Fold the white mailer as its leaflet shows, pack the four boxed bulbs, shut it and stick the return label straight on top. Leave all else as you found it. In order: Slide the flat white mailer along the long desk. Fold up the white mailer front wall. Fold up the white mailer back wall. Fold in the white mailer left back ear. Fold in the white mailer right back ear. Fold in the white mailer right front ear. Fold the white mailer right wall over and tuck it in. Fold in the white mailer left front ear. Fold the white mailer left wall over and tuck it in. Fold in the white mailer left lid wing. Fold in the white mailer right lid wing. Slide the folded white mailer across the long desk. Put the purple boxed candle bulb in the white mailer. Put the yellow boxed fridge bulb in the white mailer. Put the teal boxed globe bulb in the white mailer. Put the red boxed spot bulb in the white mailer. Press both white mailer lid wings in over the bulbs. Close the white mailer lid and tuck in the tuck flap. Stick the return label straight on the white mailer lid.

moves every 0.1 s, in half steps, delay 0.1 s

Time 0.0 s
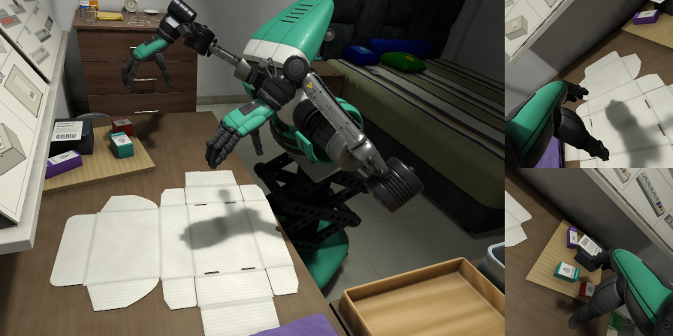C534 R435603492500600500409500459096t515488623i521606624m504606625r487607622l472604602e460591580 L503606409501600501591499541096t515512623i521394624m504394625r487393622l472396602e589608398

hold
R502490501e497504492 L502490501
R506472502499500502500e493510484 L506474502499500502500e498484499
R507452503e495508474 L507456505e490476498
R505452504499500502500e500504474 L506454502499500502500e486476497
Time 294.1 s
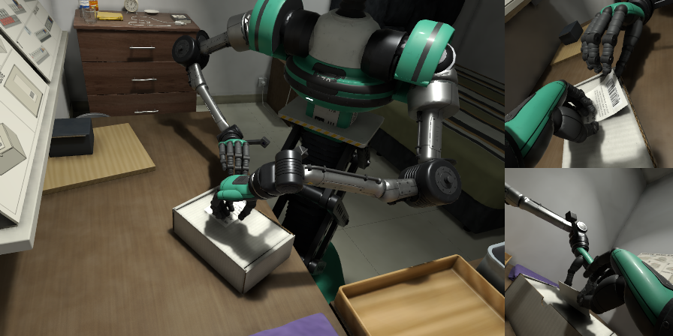C534 R507627419509542410506409458030t515523625i521568626m504568625r487569622l473571609e459591535 L505637397498599511586507449016t515469624i521438625m504437625r487437622l472435609e604603395

R494490478t500499499 L461490500500506500500
R493498474 L460494499
R493502475 L464494499500504500500
R493508480 L478498500
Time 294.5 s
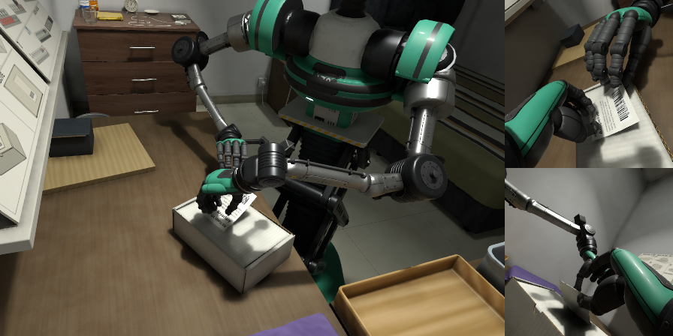C534 R505626414509542410506409458030t515522624i521568626m504568625r487569622l473571609e459593532 L497635397499599512584507446016t515469624i521438625m504437625r487437622l472435609e594600395

R493512484 L494498500
R497508490
Rt500501500
L500500500
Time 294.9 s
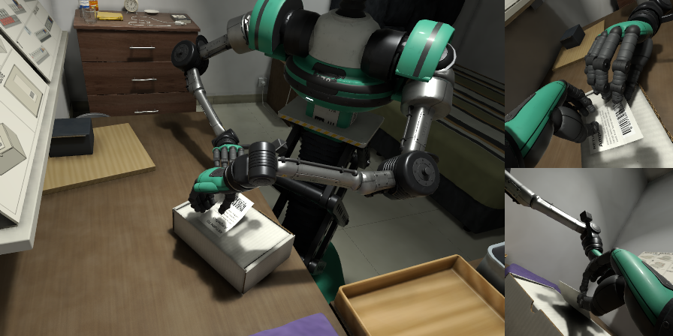C534 R504628411509542410506409458031t515522624i521568626m504568625r487569622l473571609e459595530 L495635397499599512583507445016t515469624i521438625m504437625r487437622l472435609e594600395

hold
hold
R500502500 L500516500
R500504500t500500501e496498494 L500532500
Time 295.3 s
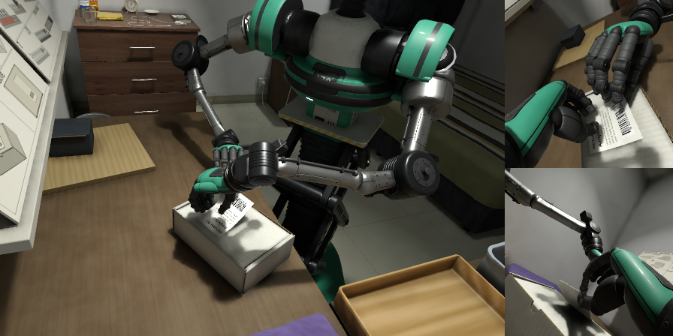C534 R504628411509542410506409458030t515523624i521568626m504568625r487569622l473571609e459595530 L495635397499599511583507445016t515469624i521438625m504437625r487437622l472435609e593600395

R500504500 L500534500
R500504500 L500528500
L500522500
L502518501
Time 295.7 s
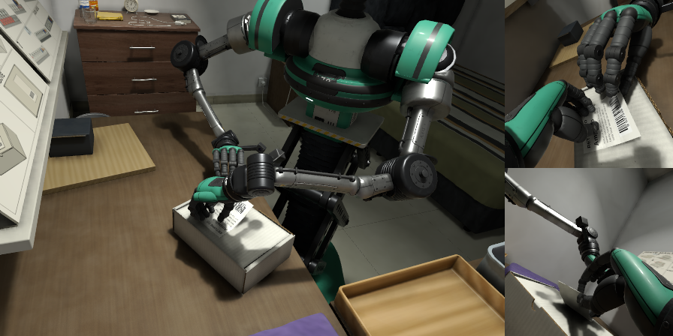C534 R504629411509542410506409458030t515523625i521568626m504568625r487569622l473571609e459594530 L495642397499599512584507446016t515469624i521438625m504437625r487437622l472435609e593602397

L502518501
R500502500t500501499
R501502503506500500500 L500518500
R505500509513500501500
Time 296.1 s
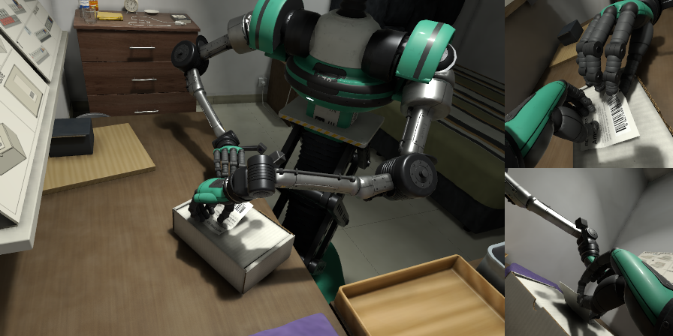C534 R505629411509543410506410458031t514522625i521568626m504568625r487569622l473571609e459594530 L495642397499599511584507446015t515468624i521438625m504437625r487437622l472435609e593602397

R509498510514500501500
R510498513514500501500 Lt498502501
R510498513513500501500t503503500 Lt498503501
R509498514513500501500 Lt497504501
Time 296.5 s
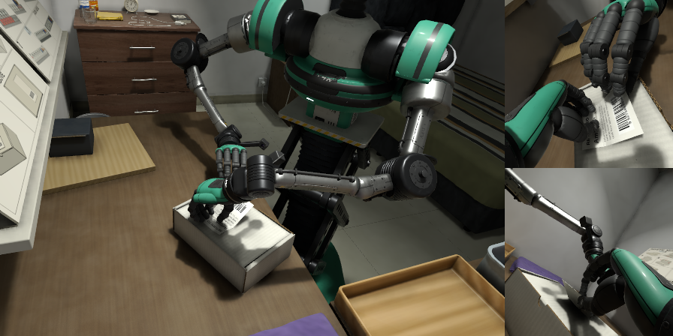C534 R507629413508552415507415448031t514522624i521568626m504568625r487569622l473571609e458592532 L495642397499599511584507446013t517466624i521438625m504438625r487437622l472435609e593602397

R505500509 Lt497505501
Rt500502500 Lt497505501
R499500497502500501500 Lt497505501
Lt497506501
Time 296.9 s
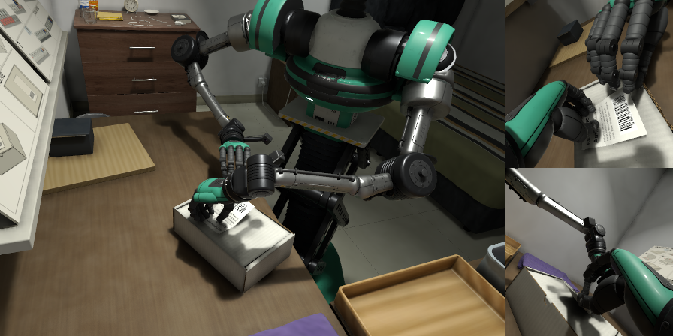C534 R508630415508555417508417445029t516524625i521568626m504568625r487569622l473571609e458591533 L495642397499599511584507446014t516467624i521438625m504438625r487437622l472435609e593602397

hold
hold
Lt497507502
R497500497 Lt499501501i500501500m500501500
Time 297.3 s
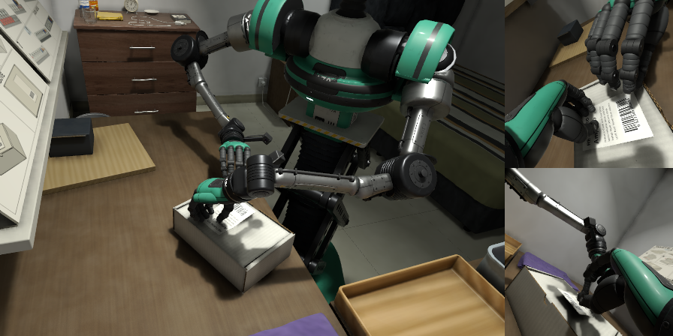C534 R508629415508556417508417445028t515525625i521568626m504568625r487569622l473571609e458591533 L495642397499599511584507446014t516467624i521438625m504438625r487437622l472435609e593602397

R497502497 Lt500496499i500503499
Lt500492498i500505499m500503499
Lt500494498m500502499
Lt500497499i500501500m500501500
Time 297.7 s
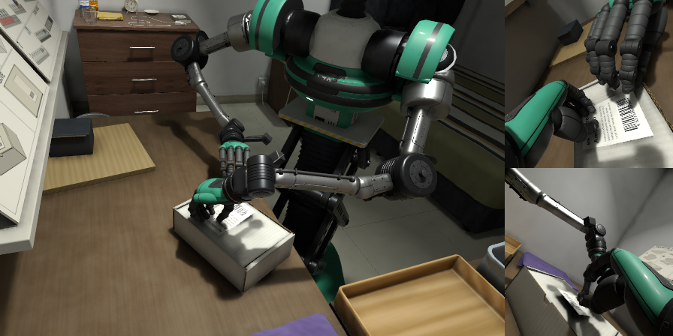C534 R507630414508556417508417445028t515525625i521568626m504568625r487569622l473571609e458591533 L495642397499599511584507445008t516463623i521441624m504439624r487437622l472435609e593602397

Lt500501501i500499500
R484496509t500495500i500505500m500505500r500505500l500505500 L506502500t499504502i500498501m500499502
R455490525500502500500t500491500i500510500m500510500r500509500l500509500 L512484503i500498501m500498502
R432486531500508500500 L523476512t499504501
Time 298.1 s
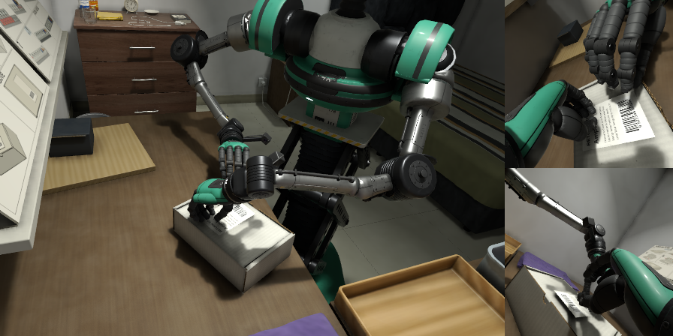C534 R505629416508556417508417445033t515523625i521571626m504571625r487571622l473574609e457587536 L495642397499599511583507445008t516463623i521441625m504439625r487437622l472435609e594602396

R418486521500514500500i500505500r500505500l500505500 L536484523t500505501i500497500m500499500
R414490511500520500500 L539506526i500498500m500499500
R413492502498524499500 L526526517
R411494497500526500500 L510528508
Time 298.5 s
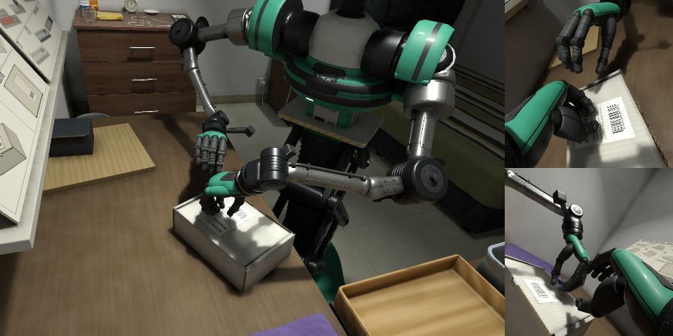C534 R484626420496556417500417444046t515516625i521578626m504578625r487578622l473580609e455578540 L503642402499599511584507445015t515468624i521438625m504438625r487437622l472435609e602605397

R410494499500526500500 L501516503
R410494499500526500500
R411494497500526500500
R430494498500522500500 L505502504e508496497
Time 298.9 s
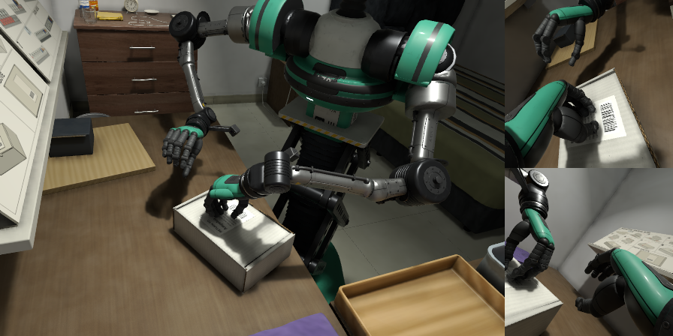C534 R467625420483556419490417445046t515516625i521578626m504578625r487578622l473580609e455575541 L503642402499599511584507446015t515468624i521438625m504438625r487437622l472435609e602605397

R466498499 L513484512t500502500
R492498499 L519478523t501502501
L528488533
L529508531
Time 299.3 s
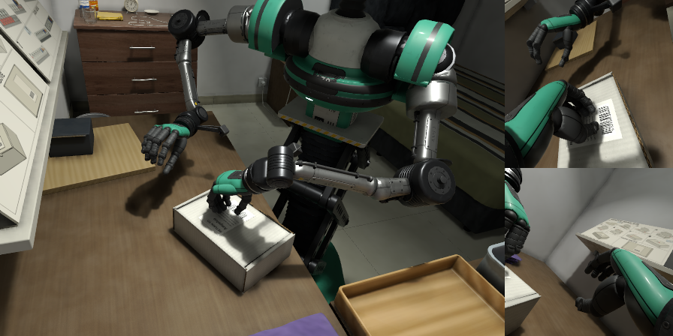C534 R459624420477556420486417446046t515516625i521578626m504578625r487578622l473580609e455574542 L506639405499599511584507445016t515469625i521438625m504438625r487437622l472435609e607605396

L519526518t500499500
L506528507
hold
hold
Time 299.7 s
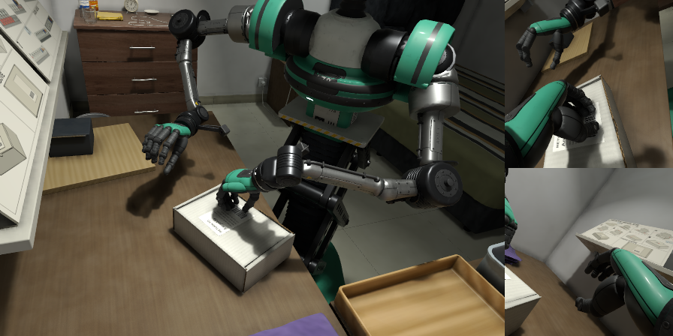C534 R460624420477556420486417446046t515516625i521578626m504578625r487578622l473580609e455575541 L509642409499599511584507446015t515468625i521438625m504438625r487437622l472435609e610607397

hold
L500480500t500503500i500497500m500497500r500498500l500498500
L503448497t500510499i500492500m500492500r500492500l500492500
L513428484t500515499i500487500m500487500r501489500l500488500
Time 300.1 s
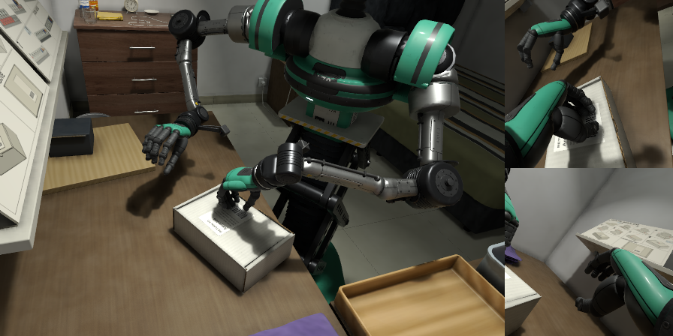C534 R460624420477556420486417446046t515516625i521578626m504578625r487578622l473580609e455575542 L509637409499599511584507445022t515472624i521435625m504435625r487435622l472432609e609605396

L529432471t500515500i500485500m500485500r501489500l500487500
L545450453r500489500l500491500
L556468436l500494500
L560478431
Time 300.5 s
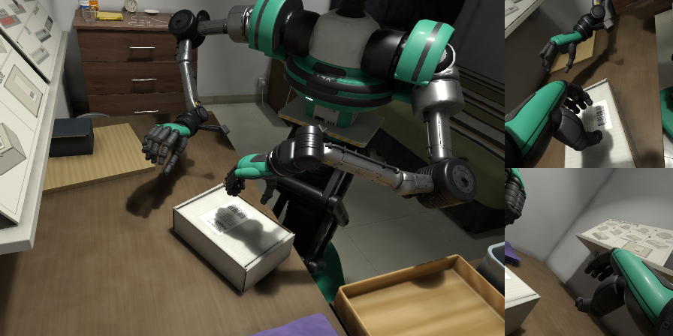C534 R460624420477556420486417446046t515516625i521578626m504578625r487578622l473580609e455575541 L518626399499599511584507446051t515486624i521420625m504420625r488421622l472419609e616600392

L560480431
L560480431
L562480432500500500500
L562480432
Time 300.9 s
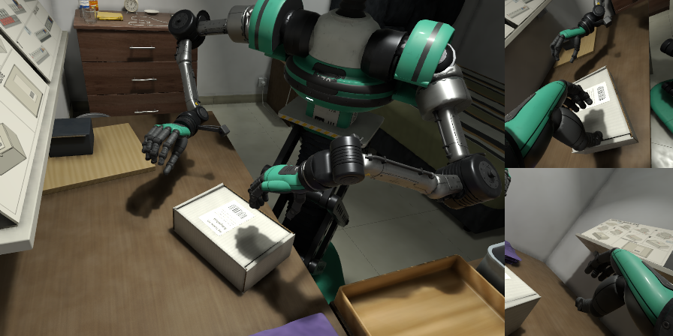C534 R460624420477556420486417446046t515516625i521578626m504578625r487578622l473580609e455575542 L531622384498599511583508445052t515487624i521420625m504420625r487419622l472417609e625596391

L558482437
L535488460
hold
hold
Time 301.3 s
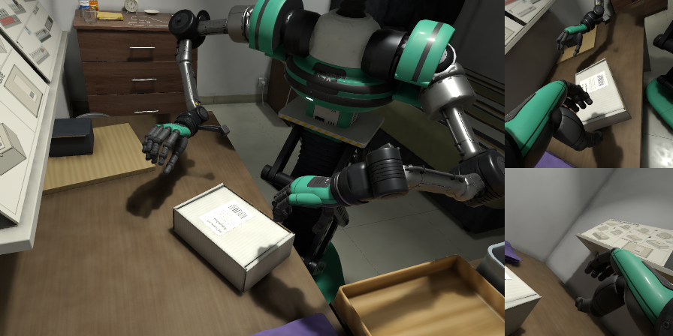C534 R460624420477556420486417446046t515516625i521578626m504578625r487578622l473580609e455575542 L539619375498599512583508446052t515487624i521420625m504420625r487419622l472417609e629594390

hold
hold
hold
hold
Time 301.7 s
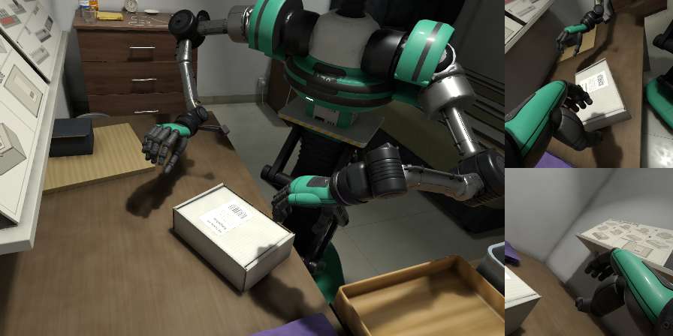C534 R460624420477556420486417446046t515516625i521578626m504578625r487578622l473580609e455575541 L539619375499599511584508446052t515487624i521420625m504420625r487419622l472417609e629594390

hold
hold
hold
hold
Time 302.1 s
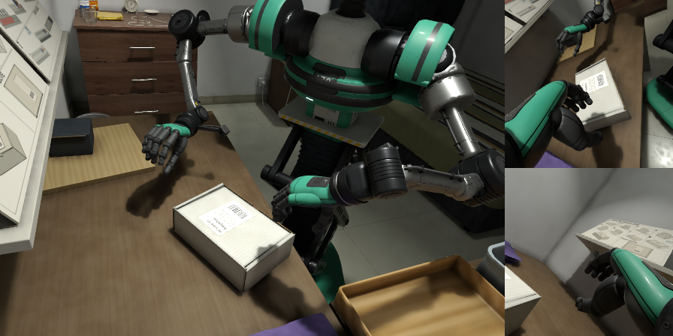C534 R460624420477556420486417446046t515516625i521578626m504578625r487578622l473580609e455575541 L539619375499599511584507446052t515487624i521420625m504420625r487419622l472417609e629594390

hold
hold
hold
hold
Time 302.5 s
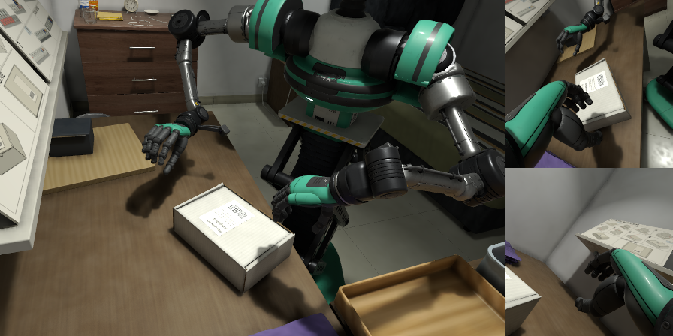C534 R460624420477556420486417446046t515516625i521578626m504578625r487578622l473580609e455575541 L539619375499599511584507446052t515487624i521420625m504420625r487419622l472417609e629594390

done
